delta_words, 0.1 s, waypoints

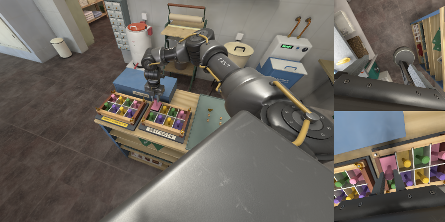R -72 604 552, 0 100 1, 94 0 -33, 24. L -603 250 -63, 0 100 0, 81 0 59, 110. Base. Head -36 53. Camera 1609, 0 80 61, 100 0 0

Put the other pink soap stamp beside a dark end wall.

R right 1 down 12 away 1 close 6 L right 0 B500500500 E502500
